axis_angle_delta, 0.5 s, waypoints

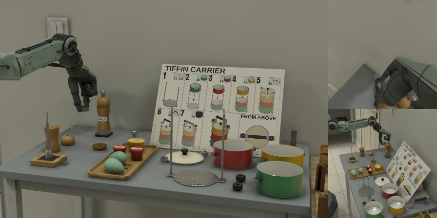R 788 -175 108, 1 -11 -99, 100 0 1, 23, tips 19 26 149, 20 84 150, 8 52 80, -13 50 71. Camera -801 -901 489, 94 25 -22, 26 -97 1

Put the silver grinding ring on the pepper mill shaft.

position: -5.9 -0.8 9.6; rotation: 0.94 0.03 -0.33 5.1; gripper: 0.8; thumb: 0.1 1.3 -0.2; index: 0.2 -1.4 -0.3; middle: 0.0 0.1 -0.4; ring: 0.0 0.1 -0.3
